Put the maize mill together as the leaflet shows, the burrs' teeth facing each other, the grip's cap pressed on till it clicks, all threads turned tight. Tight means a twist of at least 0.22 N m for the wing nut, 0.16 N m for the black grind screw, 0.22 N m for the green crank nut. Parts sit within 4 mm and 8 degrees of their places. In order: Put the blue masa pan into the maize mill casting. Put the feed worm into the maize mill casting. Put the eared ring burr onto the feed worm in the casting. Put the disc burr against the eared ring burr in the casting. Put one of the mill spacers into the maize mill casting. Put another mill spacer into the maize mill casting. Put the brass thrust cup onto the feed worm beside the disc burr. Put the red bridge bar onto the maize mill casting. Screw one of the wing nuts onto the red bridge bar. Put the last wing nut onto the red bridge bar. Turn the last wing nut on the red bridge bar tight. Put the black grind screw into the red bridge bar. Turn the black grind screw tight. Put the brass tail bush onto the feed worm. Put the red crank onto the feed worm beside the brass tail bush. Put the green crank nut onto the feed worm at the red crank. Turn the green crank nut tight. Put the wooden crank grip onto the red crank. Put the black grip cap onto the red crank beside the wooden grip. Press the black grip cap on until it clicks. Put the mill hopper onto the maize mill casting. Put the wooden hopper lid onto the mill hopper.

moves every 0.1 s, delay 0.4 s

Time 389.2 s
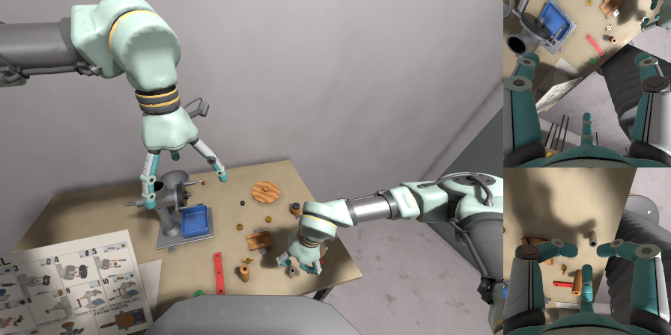C540 R534650313495600502477501403032t500476633i521512632m479512632e604569308 L465566323500600500600500499142t500582647i571459647m429459647e399512300

hold
hold
hold
hold
hold
hold
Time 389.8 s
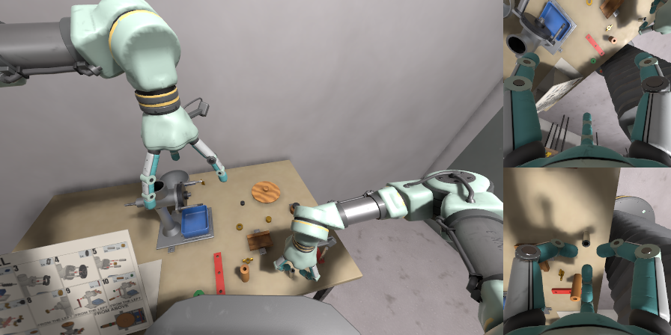C540 R534651311500600500471500404032t500476633i521512632m479512632e600569310 L465566323500600500600500499142t500582647i571459647m429459647e399512300

hold
R500500499
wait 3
R500510499
R500522500
R500531500
R500531500
R500525499
R500518499
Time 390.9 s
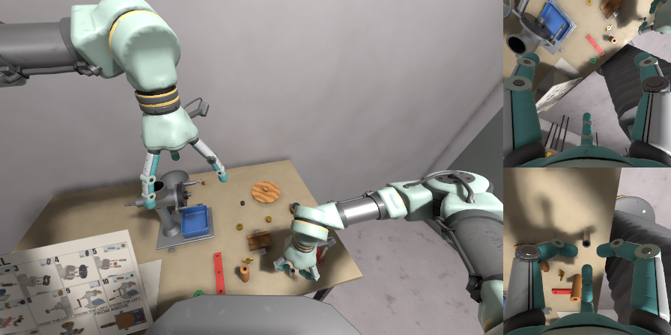C540 R534651311500600500471500404032t500476633i521512632m479512632e600570310 L465566323500600500600500499142t500582647i571459647m429459647e399512300

R500510498
hold
hold
hold
Rt500506500i497498500m503498500
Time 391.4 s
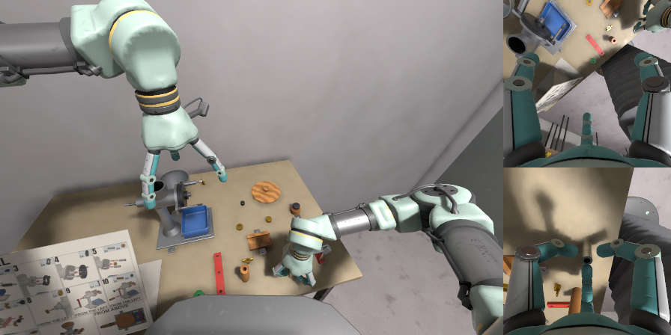C540 R534663311500600500471500404032t500476633i521512632m479512632e598578308 L465566323500600500600500499142t500582647i571459647m429459647e399512300

Ri496498500m504498500
Rt500506500
Rt500504500i496498500m504498500
Rt500503500i496498500m504498500
Rt500503500i496498500m504498500
Rt500504500i496498500m504498500
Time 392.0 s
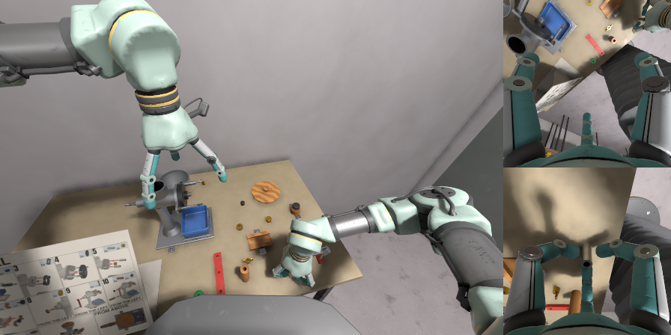C540 R534665311500600500471500404026t500481633i519511632m481511632e598579308 L465566323500600500600500499142t500582647i571459647m429459647e399512300

Rt500504500i496498500m504498500
Rt500504500i496498500m504497500
Rt500501498i498499498m502498498
Rt500504496i494496495m506496495
Rt500507493i490494491m511494491
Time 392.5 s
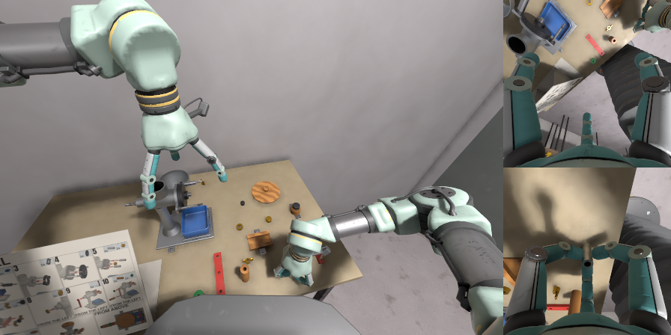C540 R534665311500600500471500404015t500486633i514508632m487508632e598579308 L465566323500600500600500499142t500582647i571459647m429459647e399512300

Ri489494492
Rt500507495i490494493
Rt500507496
hold
hold
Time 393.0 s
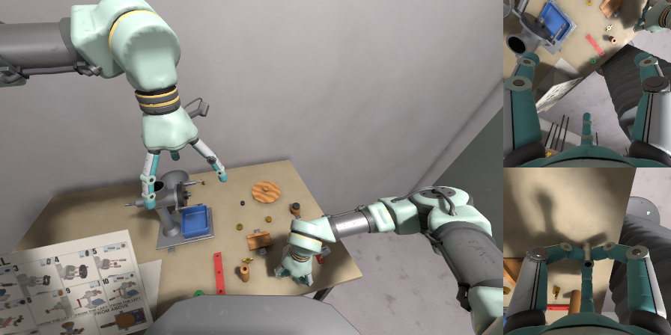C540 R534665311500600500471500404010t500488632i512507631m488506632e598579308 L465566323500600500600500499142t500582647i571459647m429459647e399512300

R500485500
R498471501499500502500
R491461507498500507500e510477501
R483461512497500514500e514481497
R477467518496500519500e515491493
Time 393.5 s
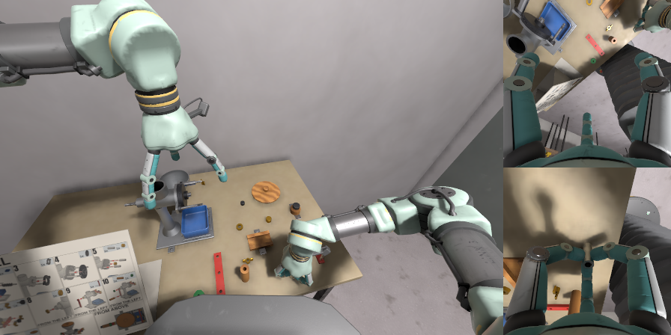C540 R534665311500600500471500404010t500488632i512507631m488507632e598579308 L465566323500600500600500499142t500582647i571459647m429459647e399512300

R473475520495500522500
R472481522494500523500
R471483522494500524500
R472484522495500524500
R471484522495500524500
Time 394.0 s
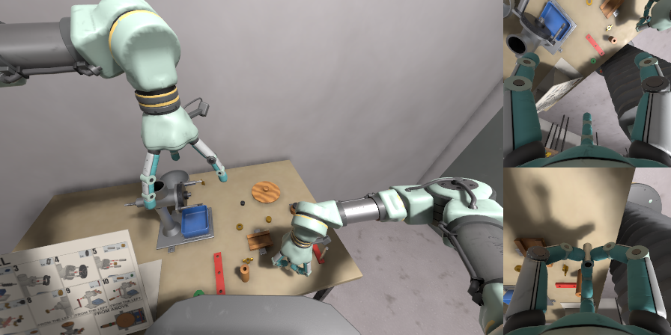C540 R529652315488599497472494404010t500488632i512507631m488507632e603572308 L465566323500600500600500499142t500582647i571459647m429459647e399512300

R471484522495500524500
R470484522495500524500
R470484522495501524500
R470485521495501524500
R471485521494501523500
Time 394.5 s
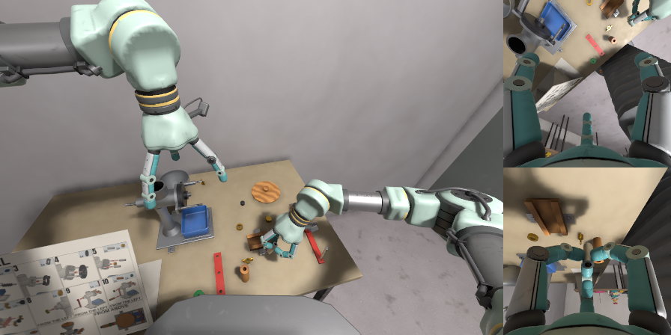C540 R516644324455589489477477406010t500488632i512507631m488507632e606578304 L465566323500600500600500499142t500582647i571459647m429459647e398512300

R471485521494500523500
R471485521495500524500
R470485521495500524500
R469485521495500524500
R469485521495500524500
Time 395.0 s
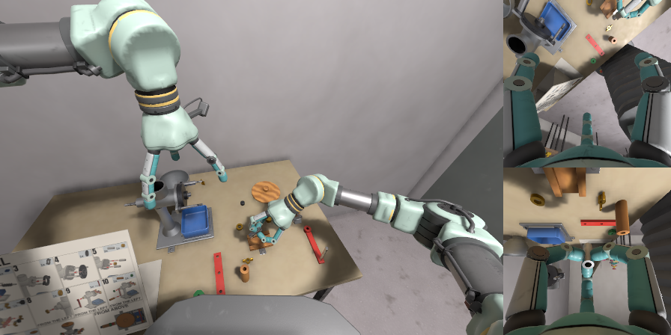C540 R502638334428567483487463408010t500488632i512507631m488507632e601588303 L465566323500600500600500499142t500582647i571459647m429459647e398512300

R469485521495500524500
R469485521495501523500
R467485520494501523500
R465486518495501522500
R464489510496500517500
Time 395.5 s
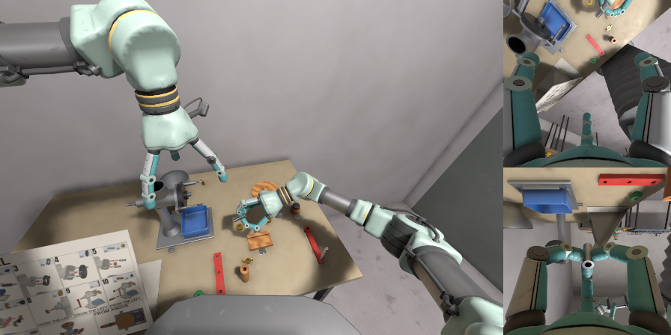C540 R489631343410537478502453412010t500488632i512507631m488507632e589599304 L465566323500600500600500499142t500582647i571459647m429459647e399512299

R466492503498500511500
R477495498
R489497497
R498498498
Rt500506496m511495492
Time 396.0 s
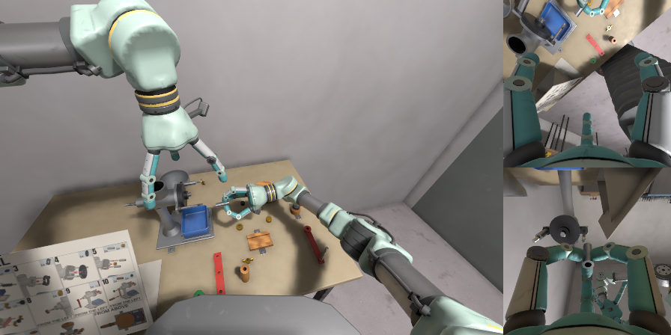C540 R475625352403504477518450415010t500488632i512507631m488507632e567606306 L465566323500600500600500499142t500582647i571459647m429459647e399512299

hold
hold
hold
hold
hold
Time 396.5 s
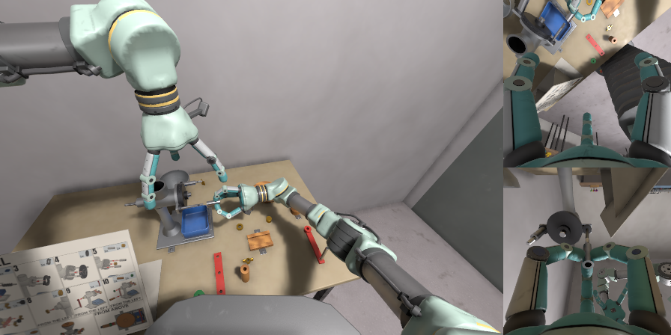C540 R469624352403500477520450416010t500488632i512507631m488507632e561606307 L465566323500600500600500499142t500582647i571459647m429459647e399512299

R502497498
hold
hold
hold
hold
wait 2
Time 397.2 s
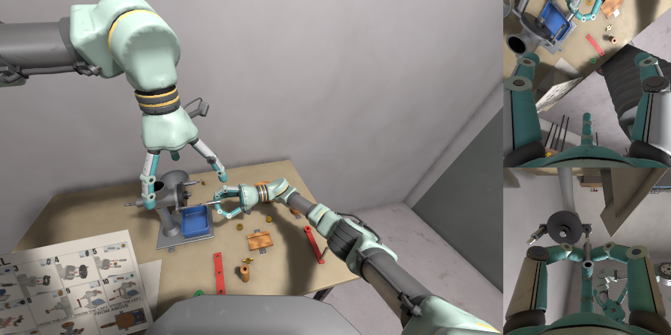C540 R469623352403500477520450416010t500488632i512507631m488507632e562606307 L465566323500600500600500499142t500582647i571459647m429459647e399512299

R500498498
R499498498
hold
R498499498500500501500
R498499498500499501500
R498498497
R498498497500499501500
R497498497
R495498497
R495498497
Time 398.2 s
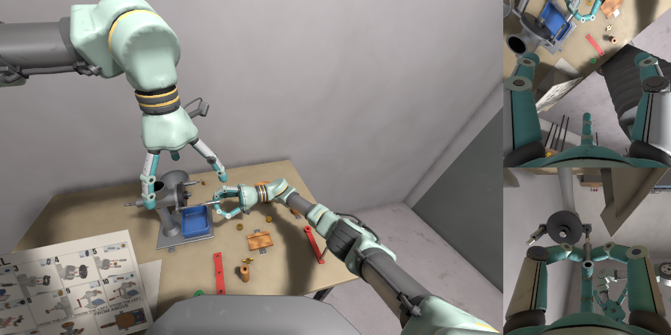C540 R468624352403499477521450416010t500488632i512507631m488507632e561606307 L465566323500600500600500499142t500582647i571459647m429459647e399512299

R495498497
R495498497
R495498497
R495498496
R496498497
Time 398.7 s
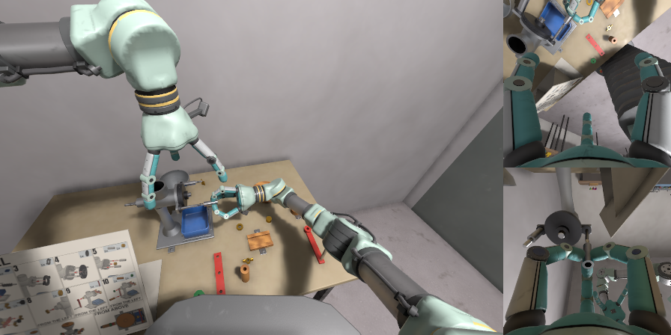C540 R466623351403498476522450416010t500488632i512507631m488507632e559606307 L465566323500600500600500499142t500582647i571459647m429459647e399512299

hold
hold
R501498498
hold
hold
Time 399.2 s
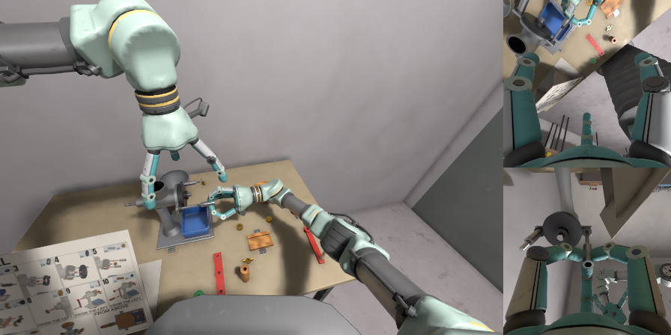C540 R464624351403498476522450416010t500488632i512507631m488507632e557606307 L465566323500600500600500499142t500582647i571459647m429459647e399512299

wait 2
R492498496
R483498494
R474498491
R471498491m512495491
R472498491
R476498492
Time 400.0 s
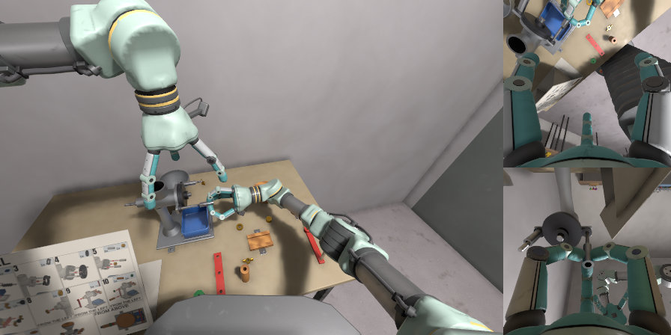C540 R462623350403498476522450416010t500488632i512507631m488507632e557607307 L465566323500600500600500499142t500582647i571459647m429459647e399512299

R483498494
R489498495
R495498497
hold
hold
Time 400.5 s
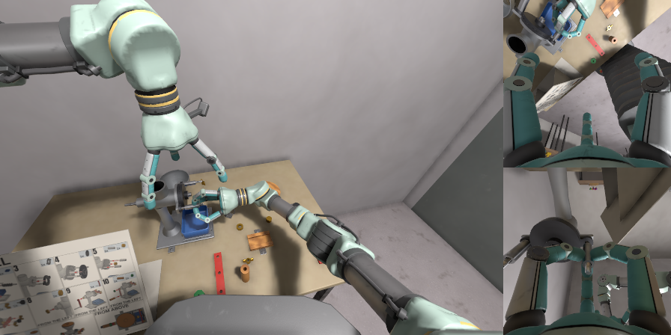C540 R451624348403498476522450416010t500488632i512507631m489507632e549607306 L465566323500600500600500499142t500582647i571459647m429459647e399512299

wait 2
R499498497t500503498i495497497m506497496
Rt500500501i499500500m501500500
R498498497t500498500i501501500m499501500
Rt500497500i502501500m497502500
R497498497t500496500i503502500m497502500
R500498498t500491500i507504500m493504500
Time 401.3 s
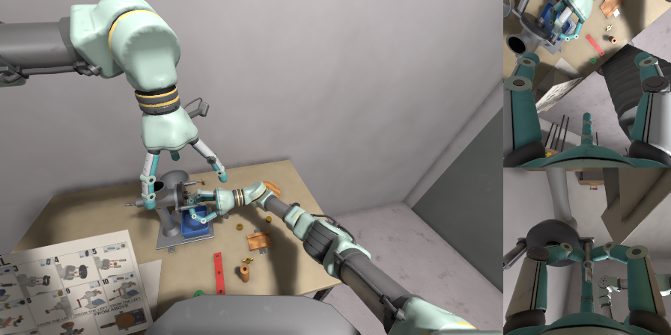C540 R449624347403498476522450416010t500488632i512507631m489507631e546607306 L465566323500600500600500499142t500582647i571459647m429459647e399512299

R510498500m493504501
R523498503t500494500i505503501
R538498507
R546498509
R543497508
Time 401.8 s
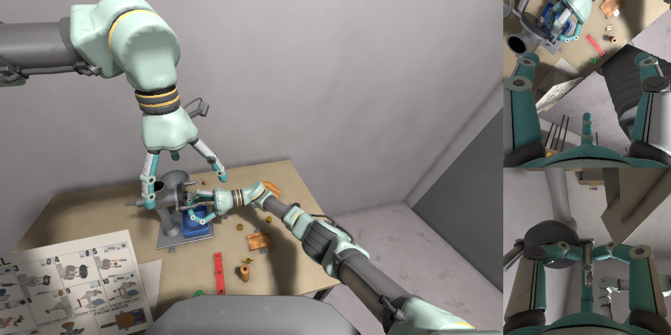C540 R448624347403498476522450416020t500482632i516509632m485509632e546607306 L465566323500600500600500499142t500582647i571459647m429459647e399512299

R534497506
R520498503
R510498500
hold
hold
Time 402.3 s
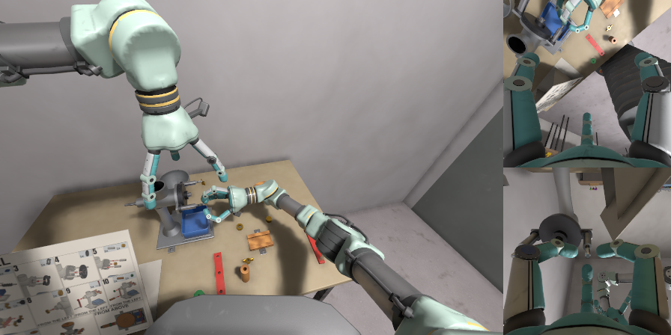C540 R461624350403498476522450416031t500476632i521512632m480512632e556607307 L465566323500600500600500499142t500582647i571459647m429459647e399512299

hold
R514501498500500495500t500496500i503502500m497502500
R529504498501500490500m496502500
R548507498501501483500i503502500
R559508497502501479500
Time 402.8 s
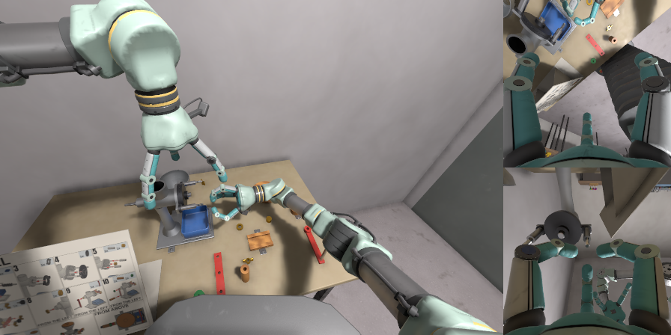C540 R466623351403498476522450416032t500476632i521512632m480512632e559606307 L465566323500600500600500499142t500582647i571459647m429459647e399512299

R565509496502501477500
R566510496502500476500
R566510496502500476500
R565511497503501475500
R565511497503501475500
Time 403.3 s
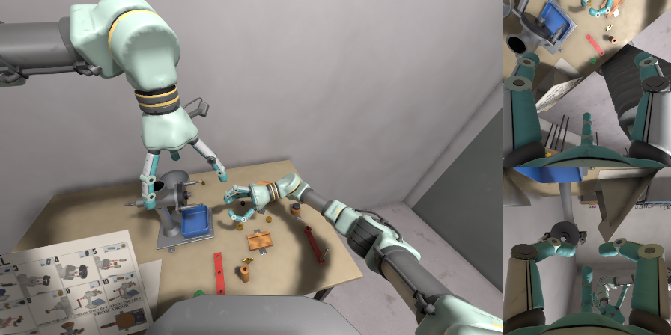C540 R482627351404518477511448415039t500472632i524514633m476514633e573603306 L465566323500600500600500499142t500582647i571459647m429459647e399512299

R565511497503502476500
R565510496503502476500
R565511496503502476500
R564511496503502476500
R564511497503502476500
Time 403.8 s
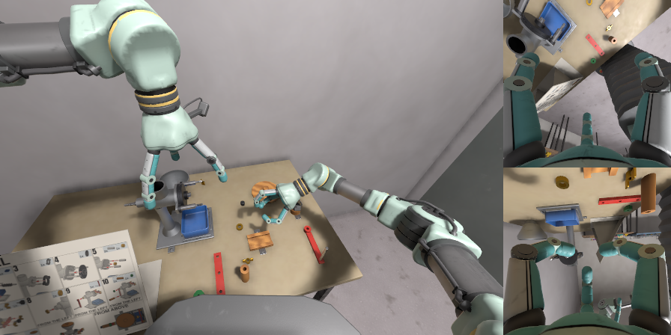C540 R510633350416551480491451413040t500472632i524514633m476514633e596591304 L465566323500600500600500499142t500582647i571459647m429459647e399512299

R564511497503503476500
R564511497504503475500
R564512496504503475500
R563512496504503476500
R563512497504503476500
